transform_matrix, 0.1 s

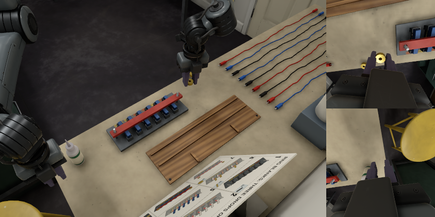R 405 -312 103, 0 0 -100, 14 -99 0, 22. L 256 196 73, 1 0 -100, -20 -98 0, 25. Base. Camera 747 -177 710, -53 28 -80, 47 88 0
right matrix: 0.990 0.143 -0.004 0.405 0.143 -0.990 0.003 -0.312 -0.003 -0.004 -1.000 0.103; gripper: 0.022
left matrix: 0.979 -0.204 0.008 0.256 -0.204 -0.979 -0.003 0.196 0.008 0.001 -1.000 0.073; gripper: 0.025
base: 0.000 0.000 0.000

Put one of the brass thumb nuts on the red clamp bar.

right matrix: 0.990 0.143 -0.004 0.405 0.143 -0.990 0.002 -0.312 -0.003 -0.003 -1.000 0.103
left matrix: 0.969 -0.245 0.002 0.262 -0.245 -0.969 0.002 0.166 0.001 -0.003 -1.000 0.098; gripper: 0.000
